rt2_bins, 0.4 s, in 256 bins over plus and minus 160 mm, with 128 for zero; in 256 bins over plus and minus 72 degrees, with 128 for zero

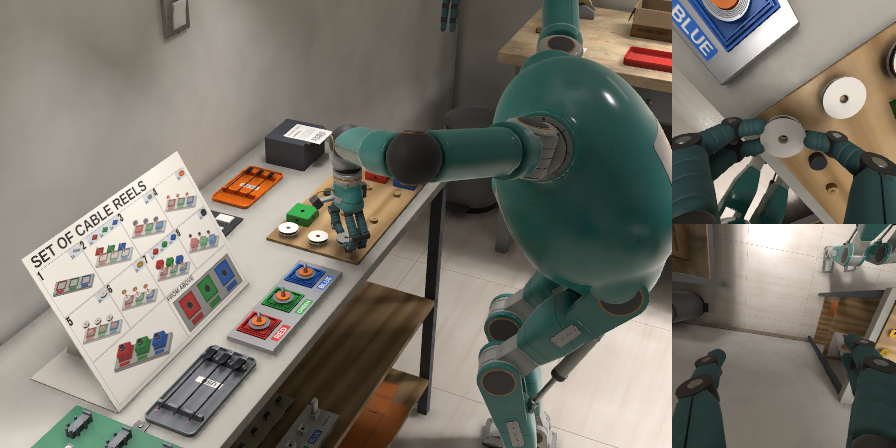R 334 -509 275, 0 0 -100, 0 100 0, 126, tips 0 -75 146, 12 74 147, -12 74 147. L 430 266 34, 1 0 -100, 65 -76 0, 35, tips 0 27 129, 12 -24 130, -12 -25 131. Base. Camera 58 1808 1058, 21 -82 -53, -97 -25 0

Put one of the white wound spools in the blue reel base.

0 128 128 128 128 128 128 0 128 128 128 128 128 128 128 128 128 157 185 142 128 128 128 214 128 128 128 128 128 128 128 128 128 128 128 128
